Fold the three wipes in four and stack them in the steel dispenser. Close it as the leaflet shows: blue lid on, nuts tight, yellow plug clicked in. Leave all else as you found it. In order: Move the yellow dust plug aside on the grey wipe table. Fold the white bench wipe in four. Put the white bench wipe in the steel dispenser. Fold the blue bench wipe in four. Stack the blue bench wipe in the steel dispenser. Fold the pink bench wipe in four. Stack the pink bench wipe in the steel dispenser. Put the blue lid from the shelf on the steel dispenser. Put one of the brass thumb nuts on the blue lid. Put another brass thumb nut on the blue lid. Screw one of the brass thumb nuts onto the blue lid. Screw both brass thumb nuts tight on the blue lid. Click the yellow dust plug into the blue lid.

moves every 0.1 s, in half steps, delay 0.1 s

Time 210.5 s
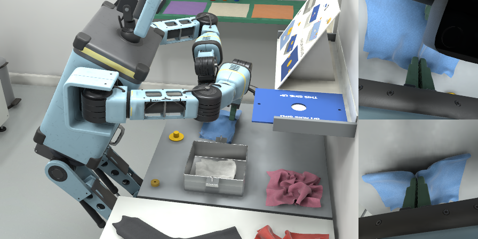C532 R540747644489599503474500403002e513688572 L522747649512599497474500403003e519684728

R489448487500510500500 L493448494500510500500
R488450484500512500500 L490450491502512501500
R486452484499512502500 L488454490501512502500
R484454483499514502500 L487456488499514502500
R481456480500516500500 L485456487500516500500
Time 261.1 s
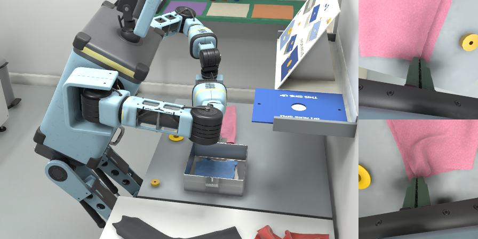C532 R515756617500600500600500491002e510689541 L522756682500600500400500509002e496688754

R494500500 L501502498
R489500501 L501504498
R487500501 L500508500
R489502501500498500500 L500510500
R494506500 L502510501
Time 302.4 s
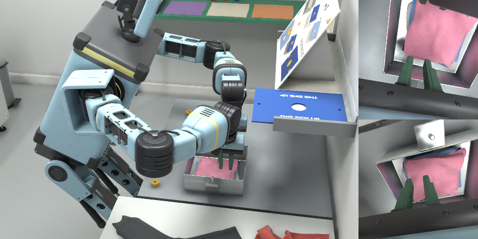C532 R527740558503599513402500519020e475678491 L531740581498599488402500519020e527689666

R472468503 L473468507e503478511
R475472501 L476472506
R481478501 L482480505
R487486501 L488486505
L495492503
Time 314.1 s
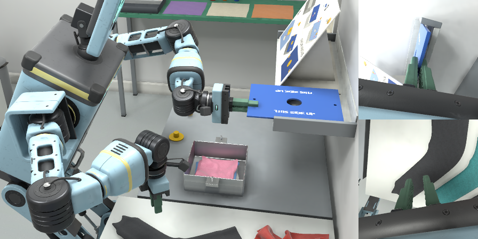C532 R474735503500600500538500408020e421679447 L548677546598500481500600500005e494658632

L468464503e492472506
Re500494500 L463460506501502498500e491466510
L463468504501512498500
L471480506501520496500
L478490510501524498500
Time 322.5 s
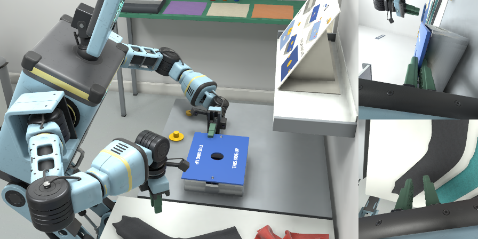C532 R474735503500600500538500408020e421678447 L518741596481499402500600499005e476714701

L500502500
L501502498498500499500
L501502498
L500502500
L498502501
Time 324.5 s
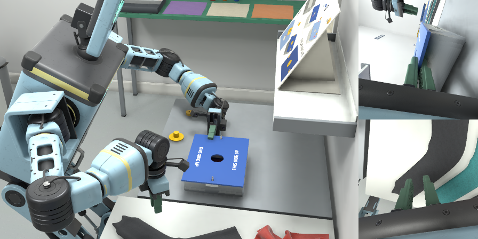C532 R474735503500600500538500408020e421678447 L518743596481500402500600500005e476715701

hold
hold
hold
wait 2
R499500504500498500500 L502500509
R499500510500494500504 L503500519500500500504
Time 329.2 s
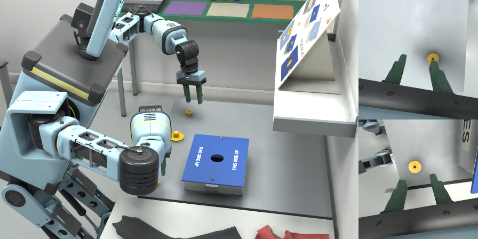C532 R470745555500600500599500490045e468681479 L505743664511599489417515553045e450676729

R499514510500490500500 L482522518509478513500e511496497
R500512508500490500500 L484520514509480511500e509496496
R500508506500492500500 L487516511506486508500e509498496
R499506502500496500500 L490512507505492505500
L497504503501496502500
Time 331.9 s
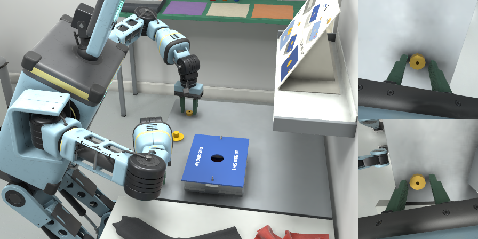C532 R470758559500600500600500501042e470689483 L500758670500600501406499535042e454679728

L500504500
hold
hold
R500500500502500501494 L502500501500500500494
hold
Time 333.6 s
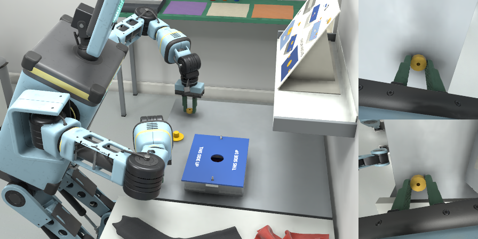C532 R470755558500600500600500502028e470687482 L501755669500600500406500535028e455678727

R517452492500498500500 L513452470500502500500
R519456491500496500500 L517456463500504500500
R522458490500496500500 L518458457500504500500
R524460490500496500500 L520462452500504500500e542470468
R526464491500496500500 L519464447500504500500
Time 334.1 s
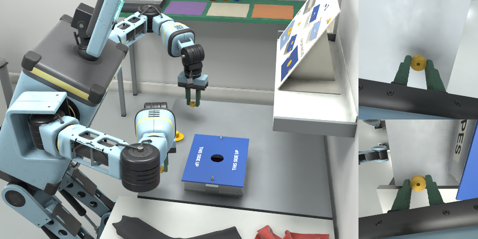C532 R475742556500600500600500504028e468679479 L505742660500600500407500538028e462673723

R528466489500496500500 L520466443500504500500
R528470489500494500500 L523470442500504500500
R532476488500494500500 L523474442500504500500
R532482488500494500500 L523480442500504500500
R532486488500494500500 L523486442500504500500
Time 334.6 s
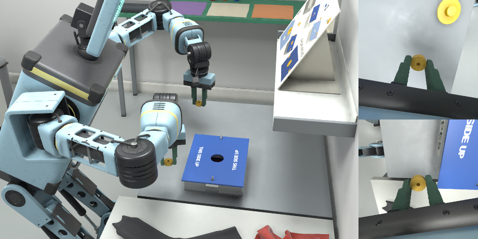C532 R483733553500600500600500509028e466674477 L511733644500600500409500541028e474667712

R535490487500494500500e499490498 L522492444e539482451
R537494486500494500500 L522496444500504500500
R539496486500494500500 L522494444
R541496487500494500500 L523494442498504499500
R543496487501494498500 L523496442
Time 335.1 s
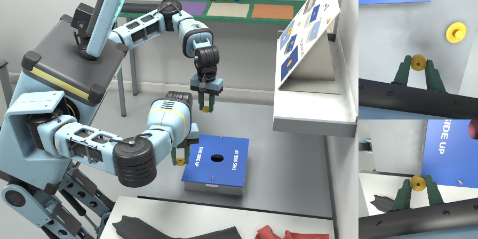C532 R493731550500600500599500515028e466673477 L517731628500600500410500544028e485663698

R544496485501494498500 L523498442500502500500
R546496484498494499500 L523496440500502500500
R550498485498494499500 L523498440500504500500
R552498486500494500500 L523498440
R548498484500494500500 L523498442499502498500
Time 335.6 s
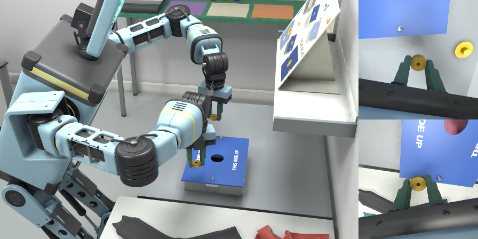C532 R507730545500600500598500521028e467674479 L524730610499600500412499547028e494663679

R544500485500494500500 L521498448499504498500e515496446
R534500489 L515500461
R523500492501498498500 L511500474
R511500497 L505500489500500500500
hold
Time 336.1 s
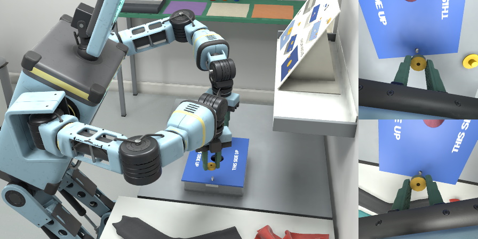C532 R516730542500600500597500525028e469675481 L528730599500600500413500549028e496663670

hold
R499502502 L500502500
R502506501 L501508498
R502514501 L501514498
R500520500 L500518500
R500520500e500502500 L498520499
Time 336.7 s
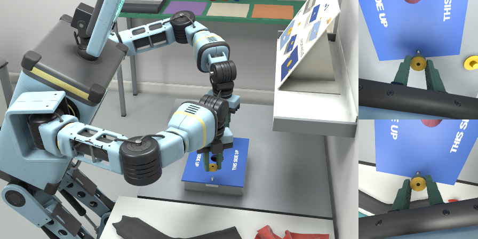C532 R517732542500600500597500525028e469676481 L528732599500600500413500549028e497664669

R500520500 L499518498
R502516501 L499514498
R502512501 L500510500
L500504500
hold
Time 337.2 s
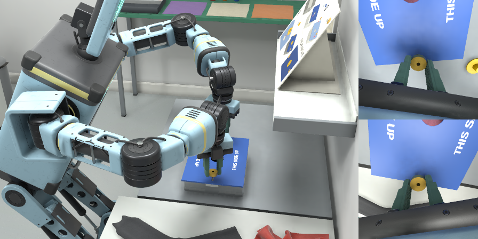C532 R517736542500600500597500525028e469677481 L528736599500600500413500549028e497666669

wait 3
R498500499 L500500500
R498502501 L500502500
R498504501
L500502500
R500502500
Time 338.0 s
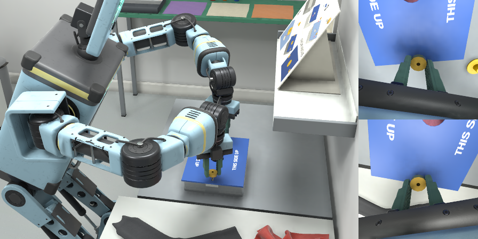C532 R516737542500600500597500525028e469677481 L528736599500600500413500549028e497666669

L500502500
R500502500 L500502500
R500502500 L500502500
R500502500 L500502500
R500502500 L500502500
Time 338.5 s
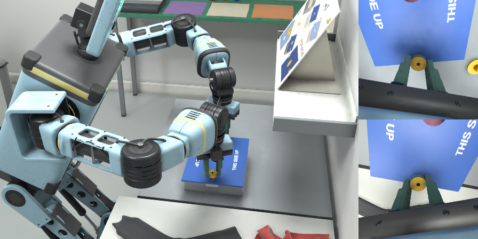C532 R516737542500600500597500525028e469677481 L528737598500600500413500549028e497666668

R500502500 L500502500
R500502500 L500502500
R500504500 L500502500
L500502500
R500502500
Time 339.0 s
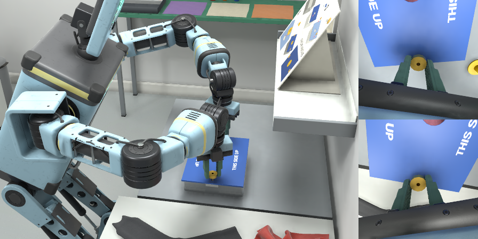C532 R516738542500600500597500525028e469678481 L528737598500600500413500549028e497667668

L500502500
R500502500 L500502500
L500502500
L500502500
hold
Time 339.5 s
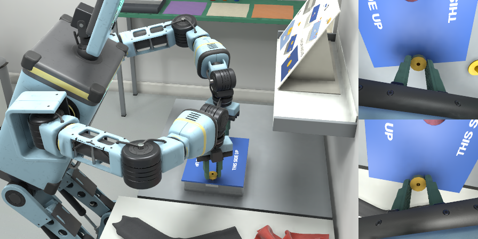C532 R517739542500600500597500525028e469678481 L528738598500600500413500549028e498667668

hold
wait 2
R500502500
L500502500
R500502500
R500502500 L500502500
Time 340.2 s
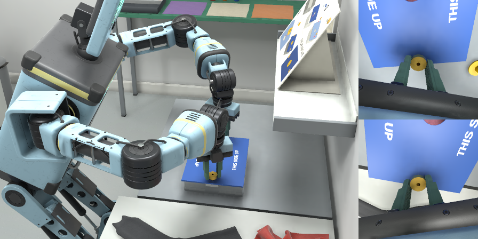C532 R517739542500600500597500525028e469678481 L528738598500600500413500549028e498667668

L500502500
R498502499
R500502500 L500502500
R500504500 L500502500
L499502502
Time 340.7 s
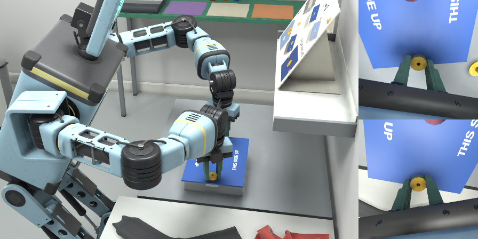C532 R516740542500600500597500525027e469679481 L528739598500600500413500549028e498668668

R500500500 L500498500
L500498500
hold
hold
hold
hold
R500500500500500500505
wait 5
R500500500500506500500
R500500500500518500500
R500500500500526500500
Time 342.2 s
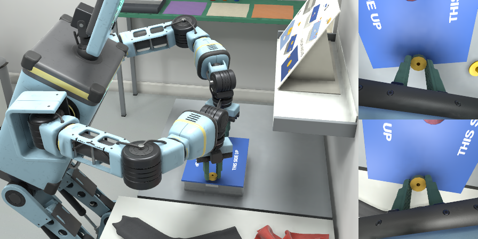C532 R516740542500600500598500519027e469679481 L528739598500600500413500549028e498668668

R500500500500530500500
R500500500500532500500
R500500500500530500500
R500500500500530500500
R500500500500530500500
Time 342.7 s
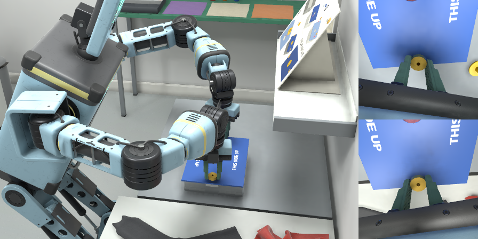C532 R517740542500600500600500490027e469679481 L528739598500600500413500549028e498668668

R500500500500530500500
R500500500500530500500
R498500499500530500500
R498500499500530500500
R498500499500532500500
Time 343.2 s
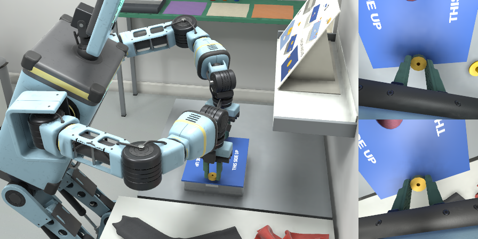C532 R517740542500600500593500462027e469679481 L528739598500600500413500549028e498668668

R500500500500532500500
R500500500500530500500
R500500500500530500500
R500500500500530500500
R500500500500530500500
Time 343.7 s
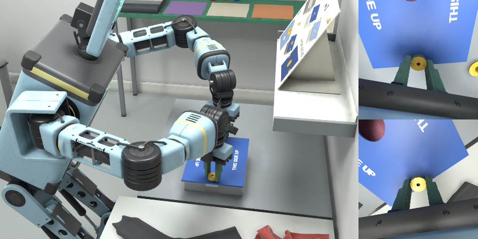C532 R517740542500600500578500437027e469679481 L528739598500600500413500549028e498668668

R500500500500524500500
R500500500500512500500
hold
hold
R500500500500514500500
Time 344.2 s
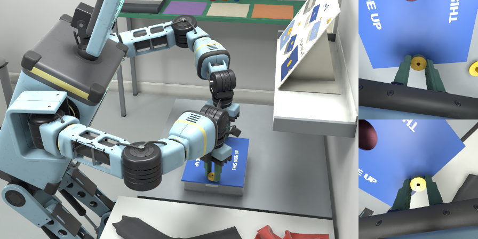C532 R517740542500600500570500429027e469680481 L528739598500600500413500549028e498668668

R500500500500546500500
R500500500500570500500
R500500500500576500500
R500500500500578500500
R500500500500578500500
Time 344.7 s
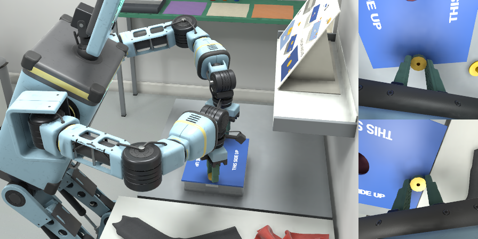C532 R517740542500600500518500402027e469680481 L528739598500600500413500549028e498668668

R500500500500578500500
R500500500500578500500
R500500500500578500500
R500500500500578500500
R500500500500578500500
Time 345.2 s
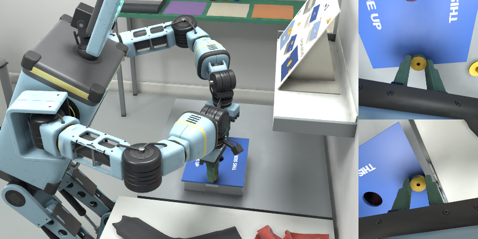C532 R517740542500600500453500412027e469681481 L528739598500600500413500549028e498668668

R500500500500578500500
R500500500501578498500
R500500500501578498500
R500500500500578500500
R500500500500578500500
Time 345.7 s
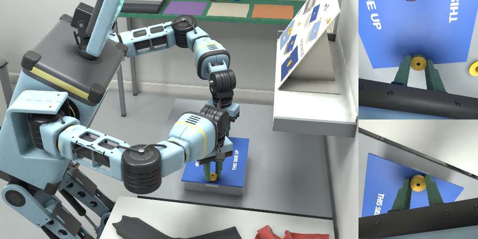C532 R517740542500600500406500466027e469682481 L528739598500600500413500549028e498668668

R500500500500574500500
R500500500500548500500
R500500500500518500500
R500500500500504500500
hold
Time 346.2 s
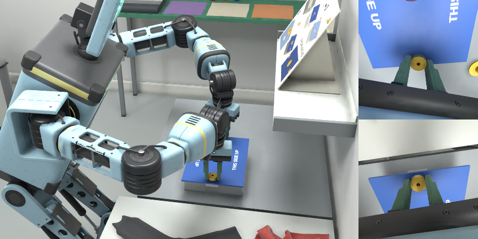C532 R516740542500600500400500509027e469682481 L528739598500600500413500549028e498668668

R500500500500500500515
hold
hold
hold
hold
R500500500500480500500
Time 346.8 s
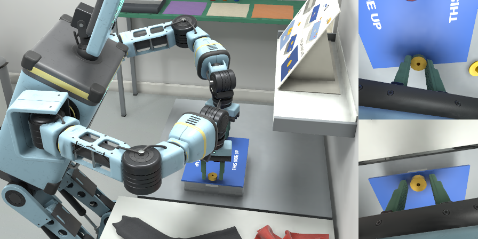C532 R516740542500600500400500510042e469682481 L528739598500600500413500549028e498668668

R500500500500442500500
R500500500500414500500
R499500502500402500500
R499500502500400500500
R500500500500402500500
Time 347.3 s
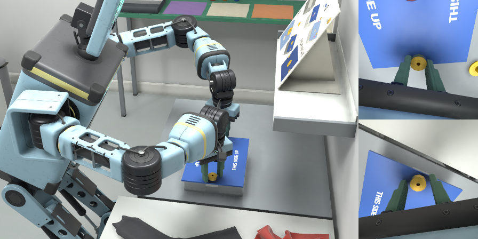C532 R516740542500600500421500439042e469683481 L528739598500600500413500549028e498668668

R500500500500402500500
R498500499500402500500
R498500499500402500500
R500500500500402500500
R502500501500400500500
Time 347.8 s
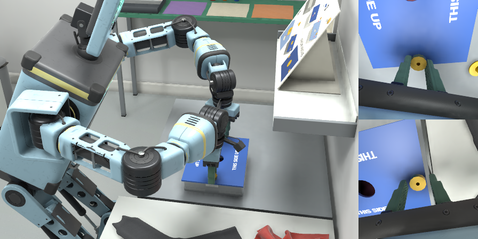C532 R516740542500600500493500400042e469683481 L528739598500600500413500549028e498668668

R502500501500400500500
R500500500500402500500
R500500500500402500500
R500500500500402500500
R500500500500402500500
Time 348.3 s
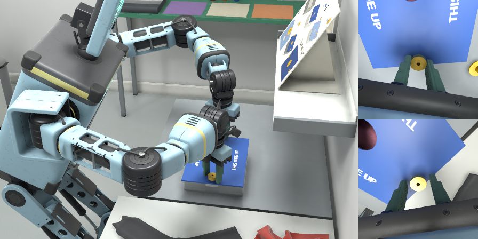C532 R517740542500600500582500442042e469684481 L528739598500600500413500549028e498668668

R500500500500402500500
R500500500500426500500
R500500500500466500500
hold
hold
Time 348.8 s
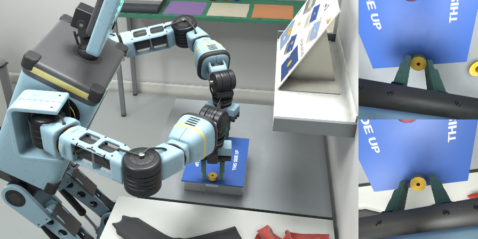C532 R517740542500600500600500491042e469684481 L528739598500600500413500549028e498668668

hold
R500500500500500500495
hold
R500500500500500500495
hold
R500500500500502500495
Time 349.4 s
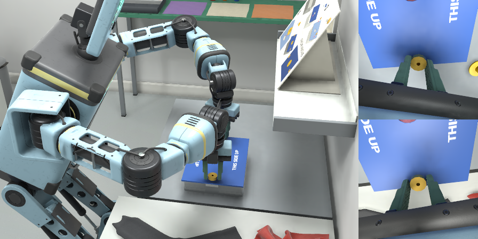C532 R517740542500600500600500491032e469684481 L528739598500600500413500549028e498668668

hold
R500500500500500500495
hold
hold
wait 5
R500500500500508500500
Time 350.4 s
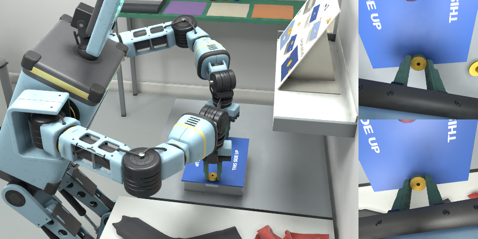C532 R516740542500600500600500490027e469684481 L528739598500600500413500549028e498668668

R500500500500536500500
R500500500500564500500
R500500500500576500500
R500500500500578500500
R500500500500580500500
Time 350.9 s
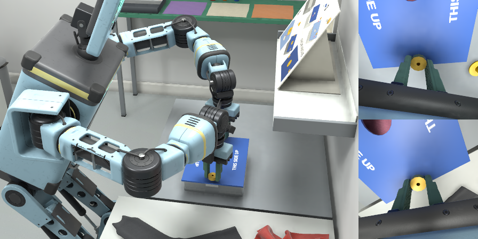C532 R516740542500600500584500446027e469685481 L528739598500600500413500549028e498668668

R500500500500580500500
R500500500500578500500
R500500500500578500500
R500500500500580500500
R500500500500580500500
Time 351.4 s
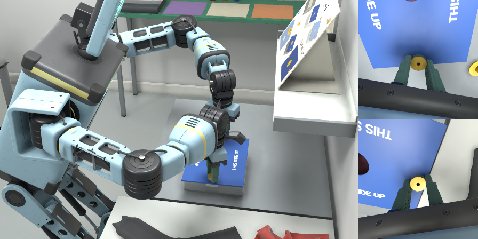C532 R516740542500600500524500403027e469686481 L528739598500600500413500549028e498668668

R500500500500578500500
R500500500500578500500
R500500500500578500500
R500500500500580500500
R500500500500580500500
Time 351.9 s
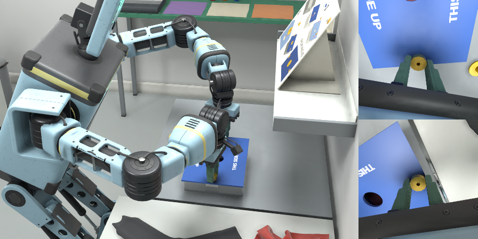C532 R516740542500600500445500416027e469688481 L528739598500600500413500549028e498668668

R500500500500578500500
R500500500500578500500
R500500500500580500500
R500500500500580500500
R500500500500578500500
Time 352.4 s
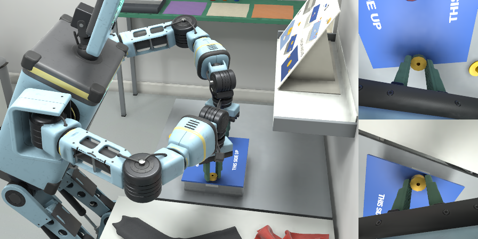C532 R516740542500600500405500469027e469689481 L528739598500600500413500549028e498668668

R500500500500570500500
R500500500500542500500
R500500500500514500500
hold
hold
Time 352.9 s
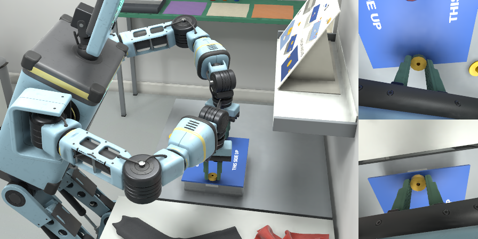C532 R516740542500600500400500509027e469690481 L528739598500600500413500549028e498668668

R500500500500500500515
hold
hold
hold
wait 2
R500500500500490500500
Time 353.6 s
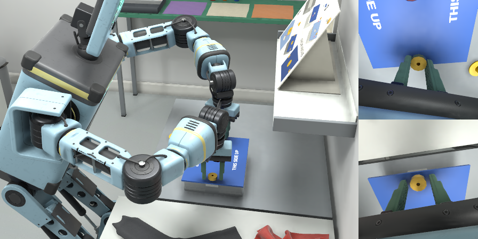C532 R516740542500600500400500509042e469690481 L528739598500600500413500549028e498668668

R500500500500454500500
R500500500500420500500
R500500500500404500500
R500500500500402500500
R500500500500402500500
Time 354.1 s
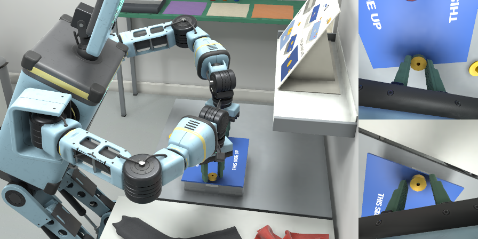C532 R517740542500600500418500443042e469689481 L528739598500600500413500549028e498668668

R500500500500402500500
R500500500500400500500
R500500500500400500500
R500500500500402500500
R498500499500402500500
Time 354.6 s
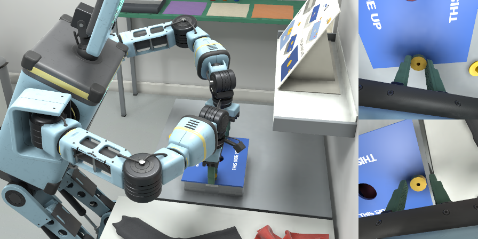C532 R517740542500600500497500400042e469689481 L528739598500600500413500549028e498668668

R498500499500402500500
R501500498500402500500
R500500500500400500500
R500500500500402500500
R500500500500402500500
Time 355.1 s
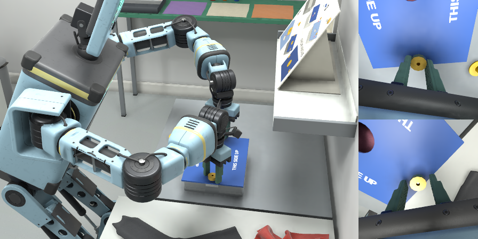C532 R516740542500600500578500438042e469688481 L528739598500600500413500549028e498668668

R500500500500402500500
R500500500500416500500
R502500501500454500500
hold
R499500502
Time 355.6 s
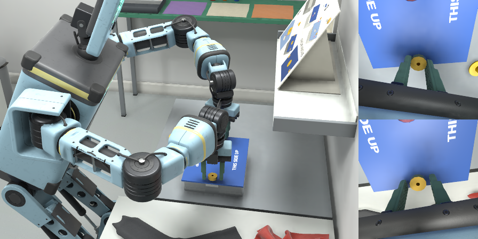C532 R517740542500600500600500491042e469688481 L528739598500600500413500549028e498668668

hold
hold
R500500500500500500495
hold
R500500500500500500495
hold
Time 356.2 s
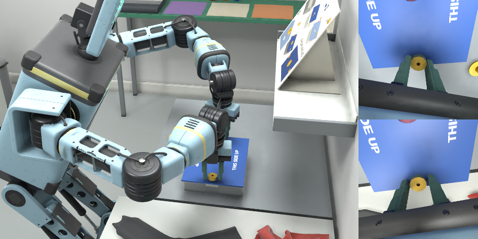C532 R517740542500600500600500491037e469688481 L528739598500600500413500549028e498668668

R500500500500500500495
hold
R500500500500500500495
hold
hold
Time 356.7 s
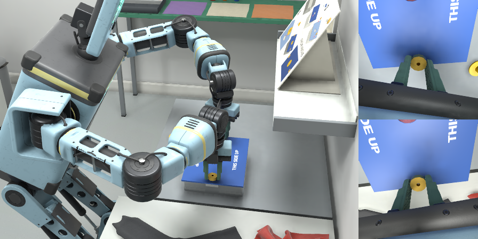C532 R517740542500600500600500491027e469688481 L528739598500600500413500549028e498668668

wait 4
R500500500500512500500
R500500500500544500500
R500500500500570500500
R500500500500578500500
R500500500500578500500
